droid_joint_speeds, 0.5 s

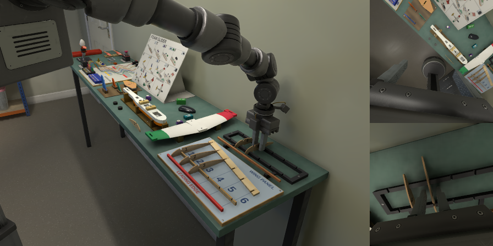R joints 66 29 -112 21 -56 21 123, 580 -509 25, 0 0 -100, -50 -87 0, 24. L joints 123 11 -129 70 -72 41 144, 624 201 453, 0 0 -100, 0 -100 0, 110. Torso joints 939. Base. Camera -276 -668 548, 78 42 -46, 47 -88 0

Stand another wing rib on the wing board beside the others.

[0.00, -0.01, -0.01, -0.01, 0.00, 0.02, 0.00, 1.00, 0.00, 0.00, 0.00, 0.00, 0.00, 0.00, 0.00, 0.00, 0.000, 0.000, 0.000, 0.000]
